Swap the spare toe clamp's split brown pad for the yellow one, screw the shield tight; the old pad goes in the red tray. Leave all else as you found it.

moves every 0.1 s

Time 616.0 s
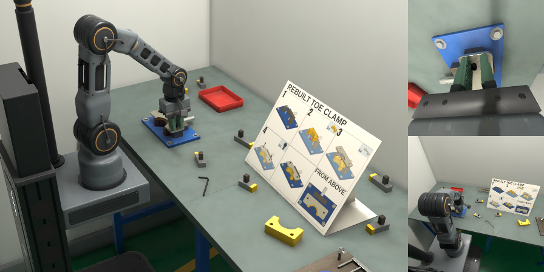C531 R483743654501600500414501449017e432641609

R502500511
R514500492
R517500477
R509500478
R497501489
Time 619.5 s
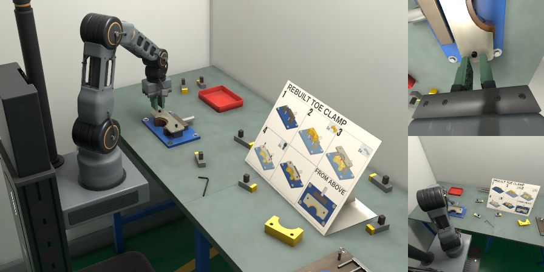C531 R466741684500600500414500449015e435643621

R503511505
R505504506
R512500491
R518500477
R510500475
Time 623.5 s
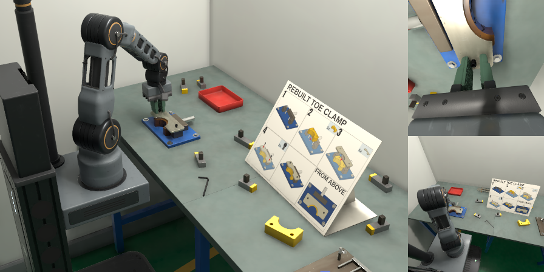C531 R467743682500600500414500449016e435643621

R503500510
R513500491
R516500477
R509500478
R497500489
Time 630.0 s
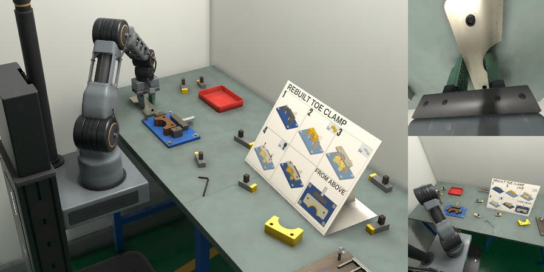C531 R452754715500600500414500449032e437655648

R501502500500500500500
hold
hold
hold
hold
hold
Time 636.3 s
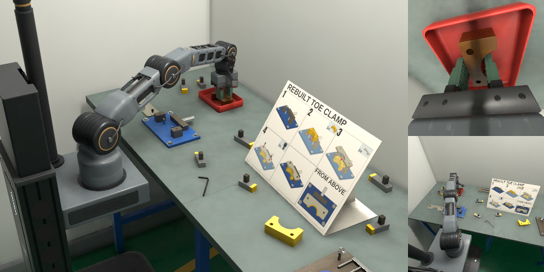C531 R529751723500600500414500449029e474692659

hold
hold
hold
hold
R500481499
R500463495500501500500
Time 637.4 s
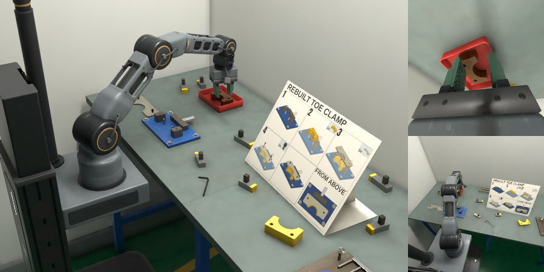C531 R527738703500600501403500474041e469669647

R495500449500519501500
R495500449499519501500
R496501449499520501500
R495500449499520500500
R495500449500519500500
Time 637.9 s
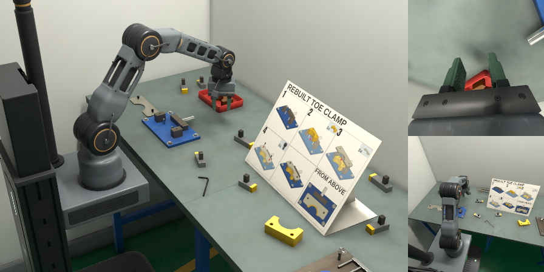C531 R524738676500600500400500510041e463655631

R496500450500519500500
R496500450499519501500
R497500450499520501500
R498500450500520500500
R500500451500519500500
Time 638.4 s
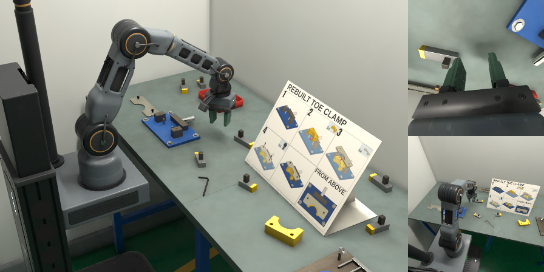C531 R523738649500600501410500545041e456648618

R500500452499519500500
R502500452499519500500
R503500452499519500500
R504500452500520500500
R505500453500520500500
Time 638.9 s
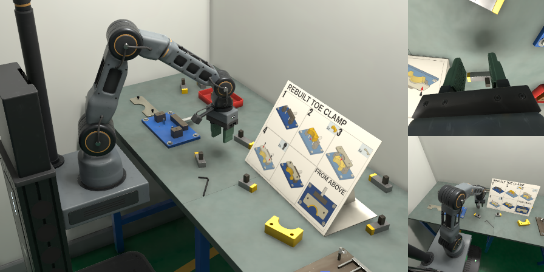C531 R524738624500600501432500573041e452645609

R507499453500519500500
R509500452499519501500
R510500450499519501500
R511500450499519500500
R513500451500520500500
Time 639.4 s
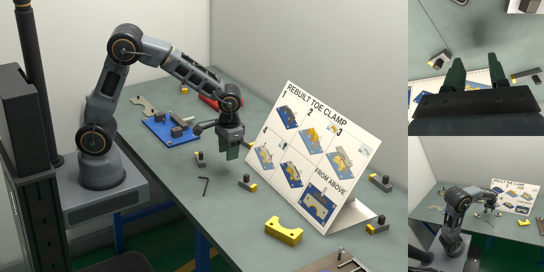C531 R529738598500600501462499592041e455646602

R515500451500520500500
R516500451499519500500
R517500452499519500500
R519500453499519500500
R520500453500520500500
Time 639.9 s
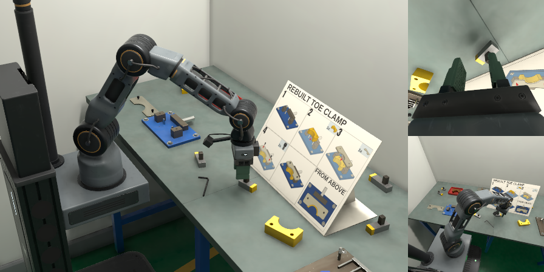C531 R538738573500600500497500600041e463650594

R521500454500520500500
R521500454499519499500
R522500454499519499500
R522499454500519500500
R522500454500520500500
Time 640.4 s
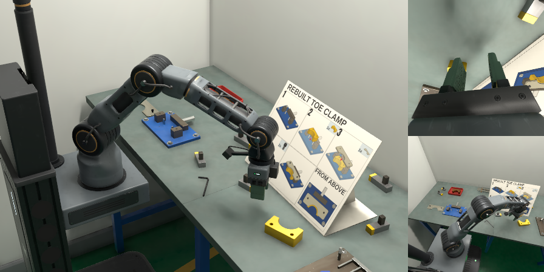C531 R550738548500600501533499594041e475661582

R521501455499520500500
R521500455499519499500
R522501456500518499500
R518506462500516500500
R514511471500513500500
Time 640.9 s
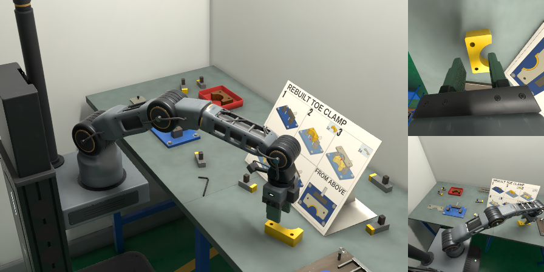C531 R559739527500600501560500580041e486681569

R508508484499507499500
R503503494
hold
R500500501500500500500
R500502501
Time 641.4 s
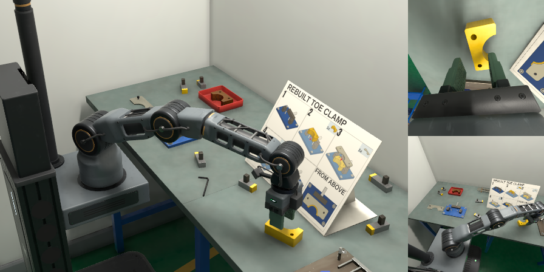C531 R561741523500600500565500576041e488687566

R501513502
R503524503
R503527503
R501521502
R500511500
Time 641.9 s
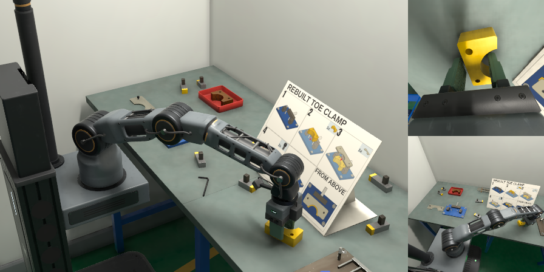C531 R562752525500600500565500576041e489689567

hold
hold
R499499500500500500460
R500499500500500500460
R500500500500500500460
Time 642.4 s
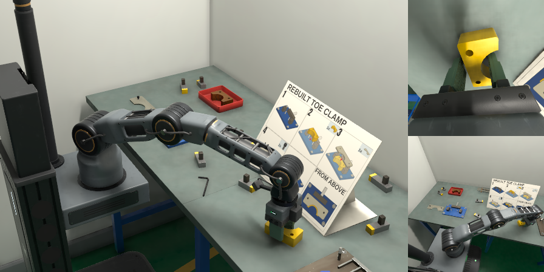C531 R562752524500600500565500576041e489690566

hold
hold
R500499500500500500466
hold
hold
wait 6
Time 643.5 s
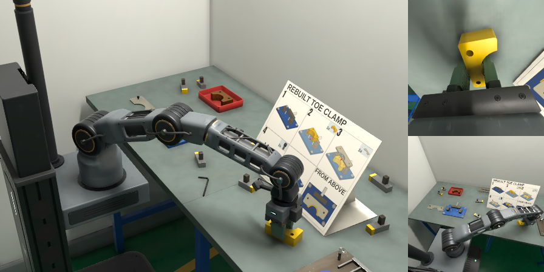C531 R562752524500600500565500576025e489690566

R500479500
R499459501
R496453506500497500500
R492463514500493501500
R486477526500486500500
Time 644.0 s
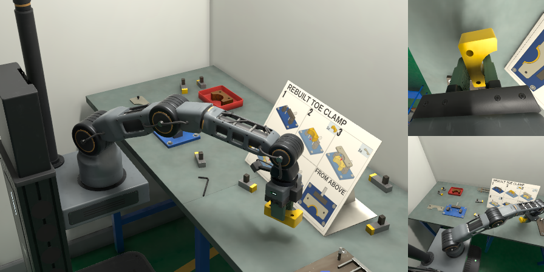C531 R561736527500600500561500579025e487682569

R478490537500479500500
R473498544500475500500
R471500547500473501500
R470500549500472501500
R470499550500472501500
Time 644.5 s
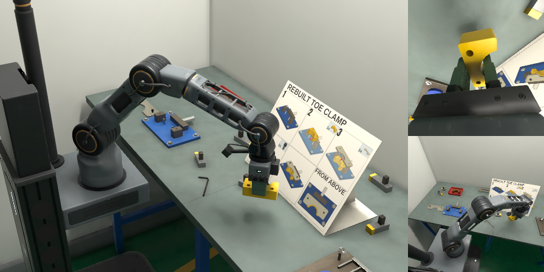C531 R547733550500600499520500598025e472658583

R471499550500472501500
R471500549501472501500
R471500549501472501500
R470500549500473500500
R471500550500472500500
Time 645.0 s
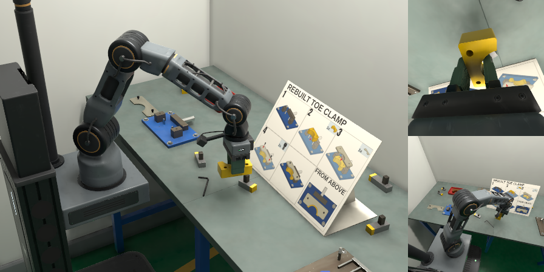C531 R533733573500600500475500597025e456647595

R471499550500472501500
R471499550500472501500
R471500550501472501500
R471500550501472501500
R471500550500472500500
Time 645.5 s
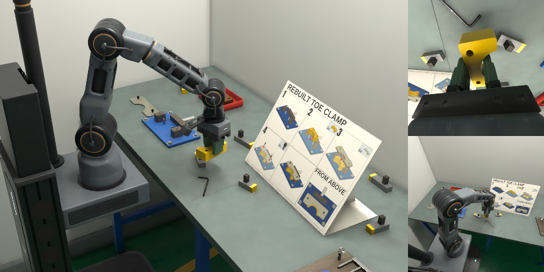C531 R515733602500600500427500568025e441642603

R471499550500472500500
R471499550501472501500
R471500550501472501500
R471500550500472501500
R471499550500472500500
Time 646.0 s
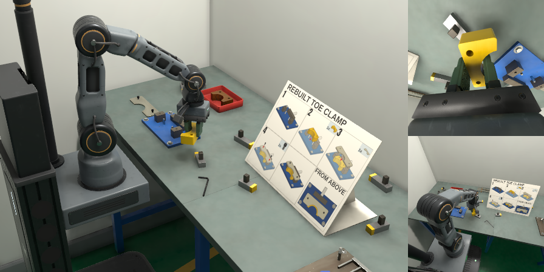C531 R499733628500600499403501523025e430640604

R471499550501472501500
R471499551501472501500
R471499551501472501500
R471499551501472500500
R471500550500473500500
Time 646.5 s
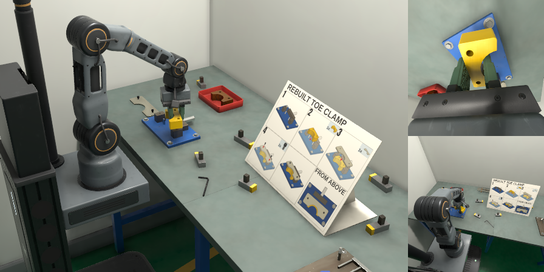C531 R483733654501600500404500471025e428640605

R477506542500478501500
R485515529501485501500
R493514516501492501500
R497506506500497500500
hold
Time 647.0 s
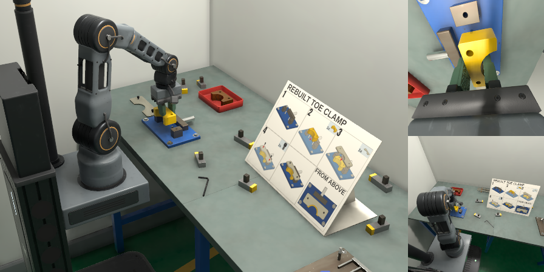C531 R476738667500600500414500449025e432641611

hold
R501508500
R501516499
R501518499
R500514500
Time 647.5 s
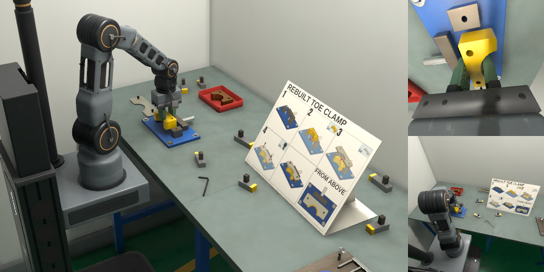C531 R476742667500600500414500449025e434641614

R499514500
R500515499500500500500
R500510499
hold
hold
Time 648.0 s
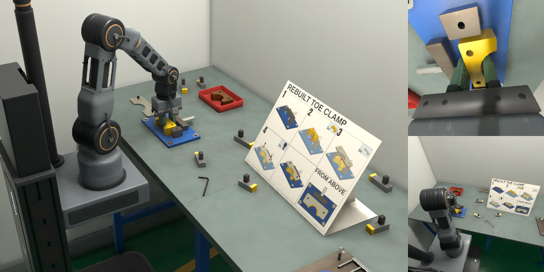C531 R476748667500600500414500449025e437642617

R500501499500500500517
hold
hold
hold
R500500500
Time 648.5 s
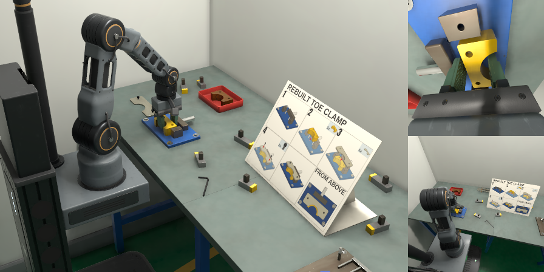C531 R476749666500600500414500449042e437642617

hold
hold
hold
R499481503500500500504
R496466509
R488471524
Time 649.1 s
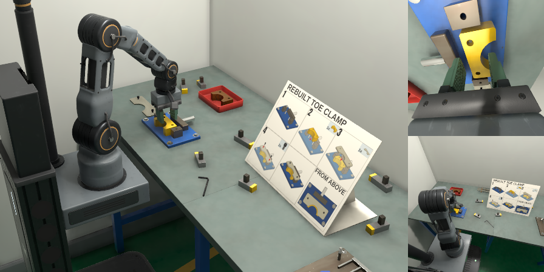C531 R475742668500600501414500449042e434641613

R481487539
R477496549
R475499552
R475500553
R475500554
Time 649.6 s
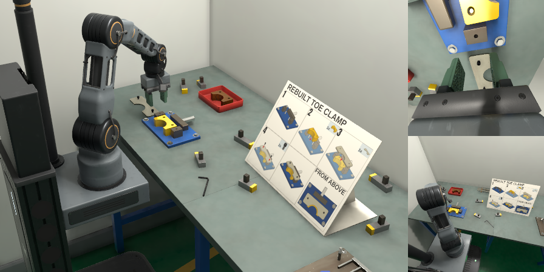C531 R464738692500600500414500449046e435644625

R475500553
R476502550
R482510538
R488517524
R495514512
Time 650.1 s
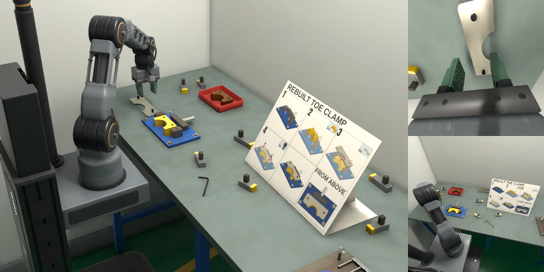C531 R453742714501600500414500449046e435651642

hold
hold
R500500500
R500503500
R499515500500500501500
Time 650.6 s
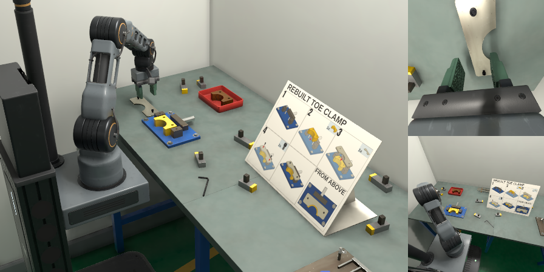C531 R453744715500600500414500449046e436652643

R499528500
R500530500
R500522500
R500511500
hold
